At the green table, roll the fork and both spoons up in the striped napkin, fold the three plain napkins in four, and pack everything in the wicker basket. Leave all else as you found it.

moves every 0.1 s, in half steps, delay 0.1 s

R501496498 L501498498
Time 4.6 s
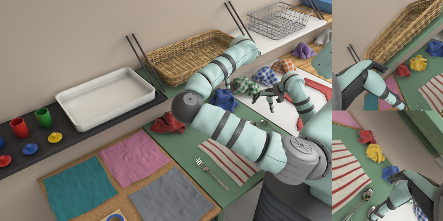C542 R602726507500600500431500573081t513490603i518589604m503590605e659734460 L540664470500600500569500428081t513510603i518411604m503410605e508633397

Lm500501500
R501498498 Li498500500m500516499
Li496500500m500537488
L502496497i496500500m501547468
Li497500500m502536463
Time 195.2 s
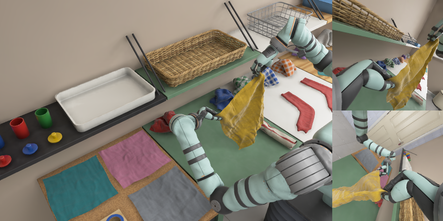C542 R579664481487597522410498456000t512532605i516541605m502538605e656667505 L542699461590543511513498401000t512467605i520463604m503462604e538720379

R505514509495534497500e510500503 L492478489498486513500
R505514509495534497500e506498501 L492478489498486513500
R505514507495534496500e507494503 L491478491498488513500
R505514507495534497500 L491478491498488513500
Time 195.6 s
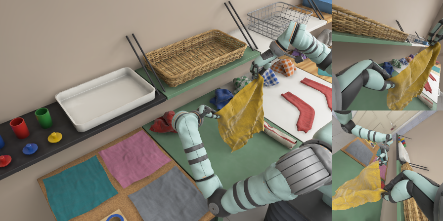C542 R580667483495598520402498481000t512532605i516541605m502537605e659666506 L540695459583552520524498403000t512467605i520463604m503462604e535719376

R503514508496534498500 L494480490499488511500
R502512505496534498500 L495480491499488511500
R503512504498534499500 L495482491497490512500
R502514505500534500500 L495482493495492511500
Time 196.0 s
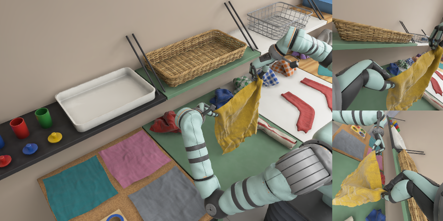C542 R581671485501599517400500508000t512532605i516542605m502537605e660663507 L538692458576559526533500406000t512467605i520463604m503462604e532718374

R502514505500534500500 L495482493496492509500e488488501
R502514505500534500500 L495482493496490509500
R502512505502534501500e490484497 L495482493496490509500
R502514505500534500500e487488498 L496482494497492510500
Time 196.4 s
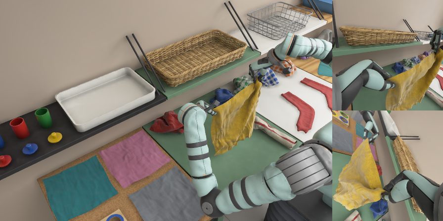C542 R581675486506598516407500537000t512532605i516542605m502537605e660657507 L536688456569566529540499409000t512467605i520462604m503462604e528714373

R502514505500534500500 L497482492497492510500
R500514504500536500500 L497482492496492509500
R500512504500536500500 L496482494496490509500
R500514504500534500500 L496484494496490509500
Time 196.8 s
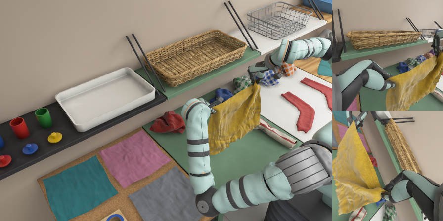C542 R581679488511598514421500561000t512532605i516542605m502537605e657652506 L534685455562572532547499412000t512467605i521462604m503462604e524710372

R501512503500530500500 L498484495496492509500
R501510503500524500500 L498486495497494507500
R501506503502516501500 L500490496497496505500
R504502502500510500500 L501492498
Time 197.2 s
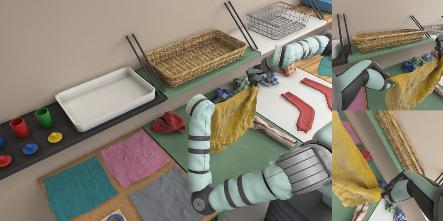C542 R580682489513598512432500574000t512532605i516542605m502537605e654648505 L533683454556576533551500414000t513467605i521462604m503462604e521707372

hold
hold
hold
hold
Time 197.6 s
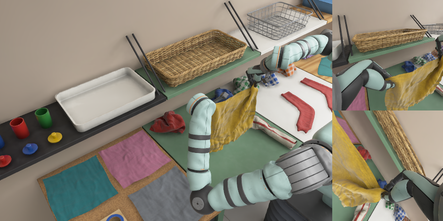C542 R580682489513598511435500576000t512532605i516542605m502537605e654647505 L533683454555577533551500414000t513467605i521462604m503462604e521706372

hold
hold
hold
hold
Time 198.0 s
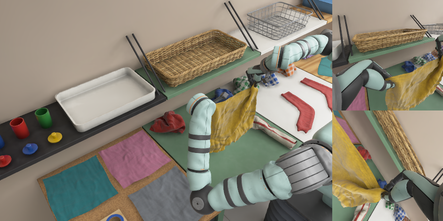C542 R580682489513598511435500576000t512532605i516542605m502537605e654647505 L533683454555576533551500414000t513467605i521462604m503462604e521706372

hold
hold
R496498498502500501500 L496496498502500501500
R489498499504500500500 L487496500503500504500
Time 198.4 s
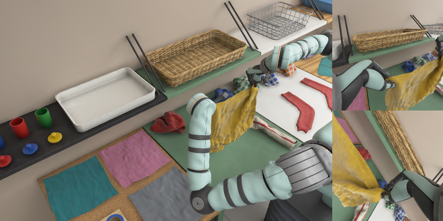C542 R580682489513598511435500576000t512532605i516542605m502537605e654647505 L533683454555577533551500414000t513467605i521462604m503462604e521706372

R478500500508500502500e474514494 L475498501504500506500e509506509
R466502501512500503500e465518490 L468500502505500509500
R459504502514500502500e460516487 L461504503506500512500
R456506503515500501500 L458506504506500514500
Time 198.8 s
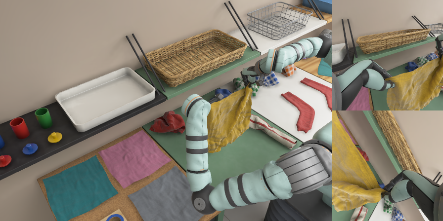C542 R574683489512598518435494576000t512532605i516541605m502537605e648648504 L527684455551579535551505414000t513467605i521462604m503462604e522708373

R458510504515500501500 L460508505508498515500
R462514504514500502500 L465512508506498514500
R468524507514500502500 L469524509506500512500
R470534508513500500500 L471534508505500509500e529526509
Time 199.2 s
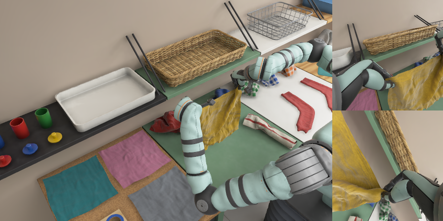C542 R564686491512595528436485575000t512532605i516541605m503537605e639651500 L518687457543581539550515415000t512467605i521462604m503462605e524710374

R475542506512500497500 L475540506503498508500e534528508
R480544504512500499500 L481542502503498508500
R493542497507500499500 L494538495501498507500
R506540487 L506534487
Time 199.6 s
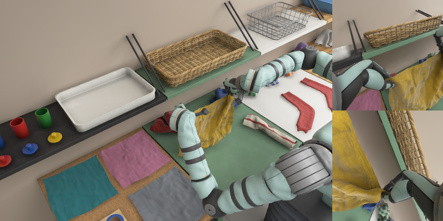C542 R558697492514592537436480574000t512532605i516541605m503537605e633659496 L512698458537583542550520416000t512467605i521462604m503462605e532717374

R518538477498498499500 L517534479496500503500
R525536472 L523534471495500502500
R526532468498500499500 L526532468e529524472
R527532467497500496500 L529530467496500500500e531524473
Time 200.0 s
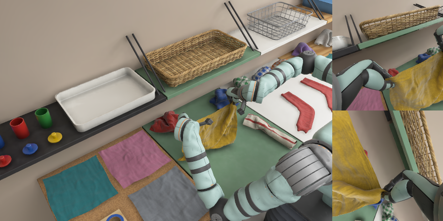C542 R562705486514592536436481574000t512532605i516541605m503537605e633663496 L516706453536584540550518416000t512467605i521462604m503462605e538723367

R529532467494500495500 L527530467494500499500
R526530468492502494500 L526528468490500497500
R524528469493502492500 L524526469488500497500
R525526467493500492500 L524526469488500497500
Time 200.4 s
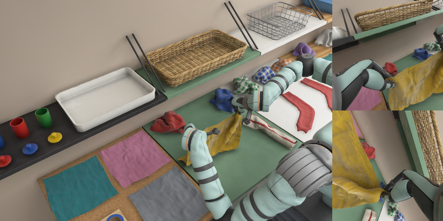C542 R567712480518593532435486575000t512532605i516541605m503537605e633665496 L521713446537586535551513415000t512467605i521462604m503462605e542725362

R526526468492500494500e499518497 L525526467490500497500e516508472
R526526468490500493500 L525524466491500496500e518508473
R527526467491500491500 L527524467489500495500e514506471
R527524467493500492500 L526524468488502497500e511502472
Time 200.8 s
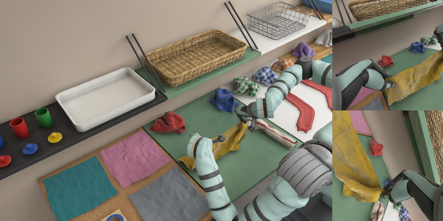C542 R573719472523594525435496576000t512532605i516542605m503537605e632668494 L527720438539588528552504414000t513467605i521462604m503462605e546728353

R525526467492500494500 L525526467487502496500e509500471
R525526467492500494500 L525526467485500495500e507498472
R526528468492500494500 L524526469485500495500e503498475
R526528470492502494500 L524526469485502495500e502496477
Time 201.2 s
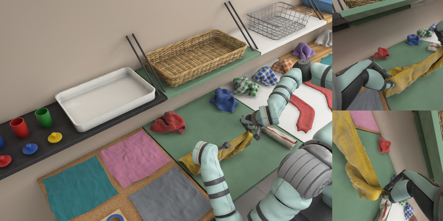C542 R578726464528594520434503575000t512532605i516542605m502537605e631670493 L532726431542589518551493414000t513467605i521462604m503462605e549728346

R524528469492500494500 L526526470483502494500e502496477
R524526469492500494500 L524526469483500494500
R523524471492500494500 L520524472485500495500
R520520476494500495500 L519520478487502496500
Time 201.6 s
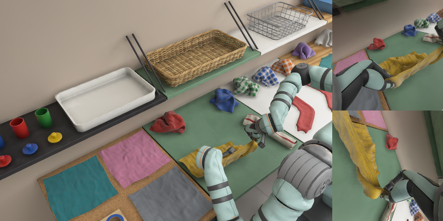C542 R583732458532594514435511575000t512532605i516542605m502537605e630674492 L537733424546588507550481416000t513467605i521462604m503462605e550727341

R515514483495500496500 L514512485490502497500
R510508489 L509506491495500497500
L505502494
L504498497
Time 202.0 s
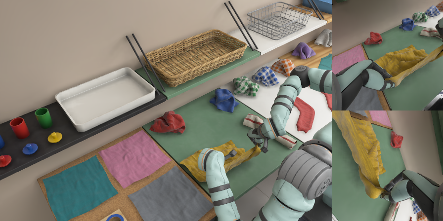C542 R585735455534593513435514575000t512532605i516542605m502537605e629675491 L539736421548588503550475417000t513467605i521462604m503462605e550726339

hold
hold
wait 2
L502496501
R504498502
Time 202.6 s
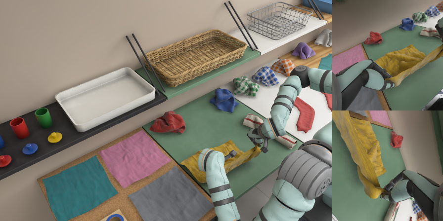C542 R585735455534593512435514575000t512532605i516542605m502537605e629675491 L539735421548588503549475417000t513467605i521462604m503462605e550726339

hold
hold
hold
R501498503 L498498504
R497498505501500503500 L495498506497500501500
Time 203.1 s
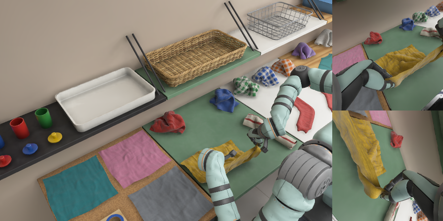C542 R585735455534593512435514575000t512532605i516542605m502537605e629675491 L539735422548588503550475417000t513467605i521462604m503462605e550726339

R492498512504500506500 L489498513494500499500
R489498517505500509500 L483498521492500498500e472494531
R486500520506500512500e515520505 L481498526492502498500
R484500523506500514500e518522504 L480500528492502498500
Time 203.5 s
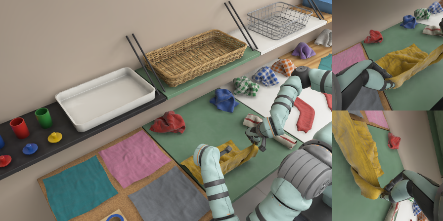C542 R582735459528595515435507575000t512532605i516542605m502537605e632678492 L535736426549587498549470418000t513467605i521462604m503461605e544725345

R484502523506500514500e516520503 L478500527492500498500
R485502522506500514500 L478502527490500497500
R485504522506500514500 L478504527490500497500
R483504521506500514500 L478504527492500498500
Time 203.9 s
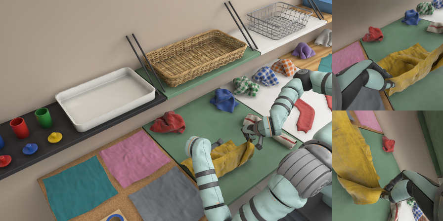C542 R577736465518596520435497576000t512532605i516541605m502537605e635681492 L529737432551585491548463420000t513467605i521462604m503461605e537722352

R484506519506498514500 L479506525492502498500
R486510520507496517500 L479508525490502497500
R486512520507494517500 L481510526490502497500e486492542
R486514520506494516500 L481512526490500497500e493494543
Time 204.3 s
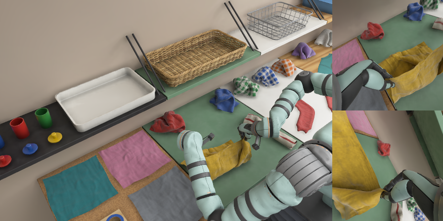C542 R573739469508597524434487574000t512532605i516541605m503537605e637683493 L525739437553583485546457422000t513466605i521462604m503461605e533719358

R486518520506496516500 L482516524490500497500
R487518518506496516500 L482518524491502500500
R488518516506496514500 L480518524491502500500
R487516518506496514500 L480518524492502498500
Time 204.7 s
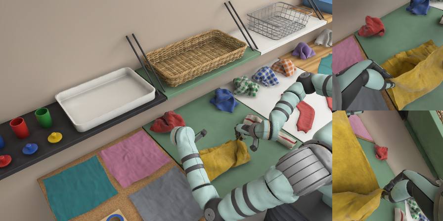C542 R569743473496596529434476571000t512532605i516541605m503537605e639685493 L520744442554581478544450425000t513466605i521462604m503461605e531718367

R487518518504494515500 L482518523492502498500
R488518516501492516500 L484516523491502500500
R489520517502492514500 L484516523492502503500
R489520517502492514500 L482518523492502503500
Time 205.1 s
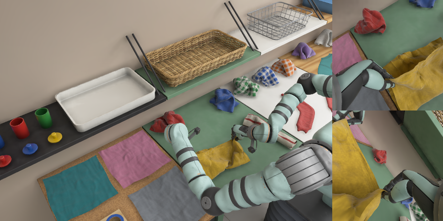C542 R565748477484594531433467567000t512532605i516541605m503537605e641686494 L516748448555578471542444428000t513466605i521462604m503461605e530715375

R489520517501492516500e504500502 L483520521492504503500
R490520515501492516500e502500501 L485520522492504503500
R491520514502492514500 L486518520493502501500
R494518513502494510500 L489514514495502502500
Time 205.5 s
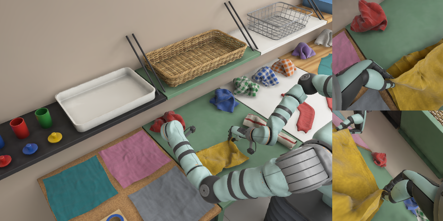C542 R562753481472591531434459562000t512532605i516541605m503537605e642687494 L511754452554576464540440431000t513466605i521462604m503461605e529711384

R496510509501496507500 L493510510496502503500
R498504504502496505500 L497504505
L499498502
R503498499499500502500
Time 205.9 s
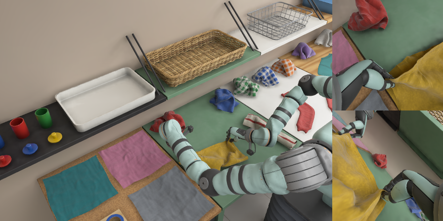C542 R561756483467589531434455559000t512532605i516541605m502537605e642688494 L510756455553576462540438432000t513466605i521462604m503461605e529709390

hold
L503498499
hold
L503496499
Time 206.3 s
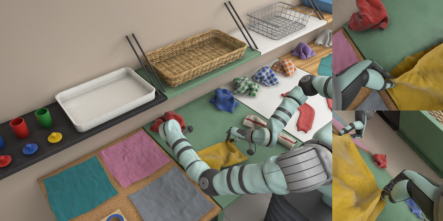C542 R561756483466589530434455560000t512532605i516541605m503537605e643688494 L510756455553576462540438432000t513466605i521462604m503461605e529709390

Rt502514495i500491497m501498499 Lt501484494i496507497m501503498
Rt502506497i501499499m501504500 Lt501493497i497501499m500496500
Rt501495499i502511501m500514501 Lt500505499i498490501m500486501
Rt501490500i501516501m500517501 Lt501512499i499484501m500486500
Rt501488500i501519500m501515500 Lt502512500i499480501m501486500
Rt501492500i500510499m501509500 Li499487500m500492500
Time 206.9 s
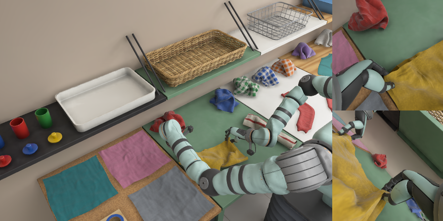C542 R561756483466589530434455560007t512528604i518548606m503548605e643688494 L510756455553576462540438432005t512470604i519454605m503451605e529709390

Lt500504500i499496499m500496500
Rm500502500 Lt500501500i500501499
Li500501500
hold
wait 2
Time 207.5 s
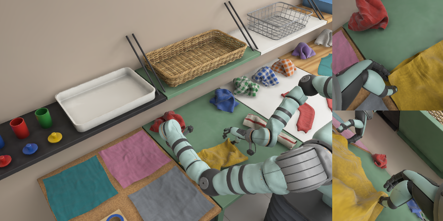C542 R561756483466589530434455560025t513521604i518558605m504558605e643688494 L510756455553576462540438432023t513479605i518443605m503443605e529709390

R505490503498500499500t500495500i500505500m500505500 L496490503t500504500i500495500m500496500
R513482506497498496500 L489482508502500501500
R523472513493496492500 L482472514504500502500t500504500m500496500
R532464517490492489500e520444532 L480464515506502505500
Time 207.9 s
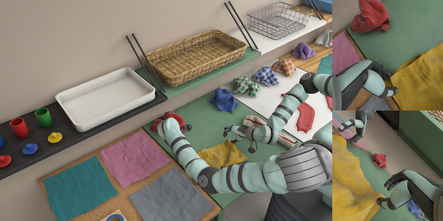C542 R563753484469591527432459560033t513516604i518563605m504562605e645684497 L507753457552577463540439431031t513482605i518439605m503439605e528706392

R533464518491486487500e524432534 L490458506511508510500
R532464516493480488500e527430531 L502454496517516515500
R531468513493476488500e530430526 L508454488521520517500
R529470514493474488500e528434520 L511456486521522517500
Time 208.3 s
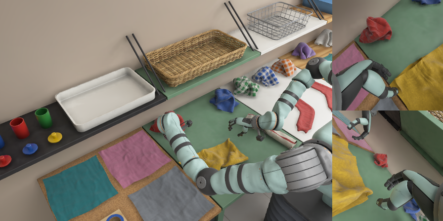C542 R570746488474595519422468553034t513516604i518563605m504563605e649673502 L505746457542584467539450423032t513483605i518438605m503438605e527707389

R527474513493476488500e523436516 L517460484519522516500
R527478513493476488500 L518462482519520516500
R525476512494474486500 L519464480520520514500e508518466
R523478511494474486500 L519468478520522514500e511518468
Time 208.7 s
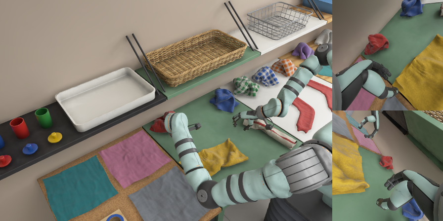C542 R576741491481598508409480536035t513516604i518563605m504563605e657656506 L508737454524594477529470409032t513483605i518438605m503438605e527712377

R522480510495474487500 L521472479519522516500
R520480510496474485500 L524476478518522513500
R520480510496472485500 L528476474518522513500
R518482509498472486500 L529478472518522513500
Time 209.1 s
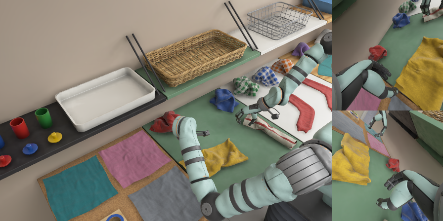C542 R580738493490599503403489520035t513516604i518563605m504563605e658647506 L512732450512598486517485403032t513483605i518438605m503438605e529715370

R516486508497474488500 L528484474517522511500
R513488506498478490500 L526488475515518510500
R509490504500486491500 L520490481510512507500
R507492503499492493500 L512494488505506504500
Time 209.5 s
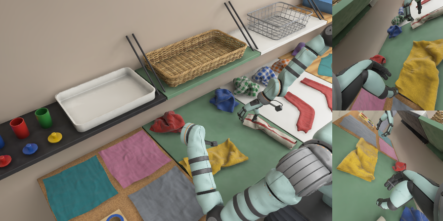C542 R584735494499600501400499501035t513516604i518563605m504563605e655636503 L518729444501600499503499400032t513483605i518438605m503438605e533719360

R504496500499496497500 L506496496504504502500
hold
hold
hold
hold
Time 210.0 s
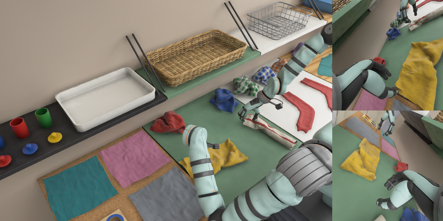C542 R584735495500600500400500499035t513516604i518563605m504563605e654635503 L518729444500600500501500400032t513483605i518438605m503438605e534720359

hold
R499496497
hold
R501498498
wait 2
R498498495500498500500i500501500m500501500 L501494494
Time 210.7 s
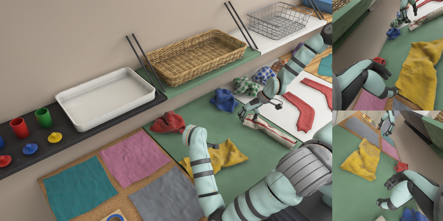C542 R584735494500600500400500499035t513516604i518563605m504563605e654635503 L518729444500600500501500400032t513483605i518438605m503438605e534720359

R494500488500494500500 L499490488500502500500e498500499
R489504481500490500500 L495484482500506500500e494496495
R482508473500488500500 L493478474500508500500
R478510467500484500500 L490474466500510500500
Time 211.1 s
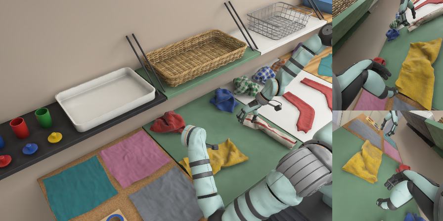C542 R581737491500600500400500492035t513516604i518564605m504563605e650636502 L517726440500600500497500400032t513483605i518438605m503438605e532719356

R475512464500482500500 L489472463500510500500
R476514466500482500500 L488472461500510500500
R478514467499480502500 L488472461500512500500
R480514473499480502500 L487474463500512500500e484482477
